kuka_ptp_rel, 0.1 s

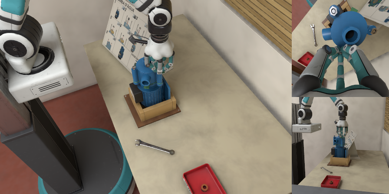R joints 20 19 118 4 46 -21, 478 -143 275, -4 6 -100, 100 -4 -4, 11, tips 0 -13 147, 12 -4 147, 8 11 147, -7 12 147, -13 -4 147. Torso joints 750. Base. Camera 230 -786 973, 17 60 -78, 93 -37 -8

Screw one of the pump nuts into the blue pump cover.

PTP_REL {A1 0.01, A2 0.02, A3 -0.03, A4 -0.02, A5 0.03, A6 11.14}
GRIP(0.0)
SET_ring({ring_x 0.0, ring_y -1.0, ring_z 0.0})
